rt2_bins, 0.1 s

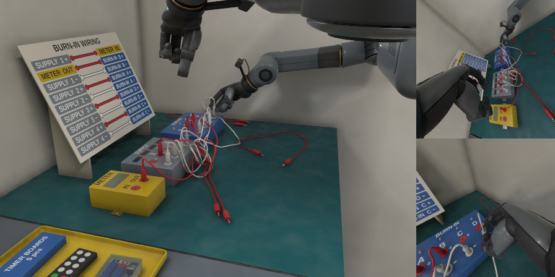R 571 -406 73, 50 48 -73, 58 -80 -13, 0, tips 16 36 108, 25 57 110, 6 45 63, -14 43 56. L 501 100 293, 17 -1 -99, -48 87 -9, 7, tips 17 -30 108, 25 -63 109, 6 -44 75, -13 -40 66. Base. Camera 252 762 424, 26 -90 -35, -96 -28 0

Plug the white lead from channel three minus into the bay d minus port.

0 128 128 127 128 128 128 255 128 128 128 128 128 128 128 128 128 128 128 128 128 128 128 128 128 128 235 128 128 128 128 128 128 128 128 128 128 128 128 128 128 128
